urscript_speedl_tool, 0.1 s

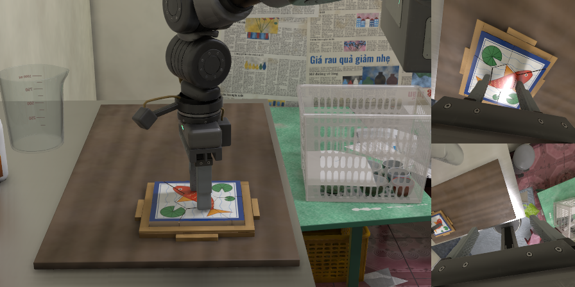R -46 173 1466, 0 100 0, 10 0 100, 110. L -26 471 988, 0 100 0, -19 0 98, 56. Base. Camera 1426, 0 37 93, 100 1 0

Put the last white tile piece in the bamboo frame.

speedl(in_tool([0.000, 0.000, 0.000, 0.00, 0.00, 0.00]), a=5) # right
rq_move(0) # right
speedl(in_tool([-0.013, 0.000, -0.079, 0.00, 0.00, 0.00]), a=5) # left
rq_move(125) # left
set_base([0.000, 0.000, 0.00])
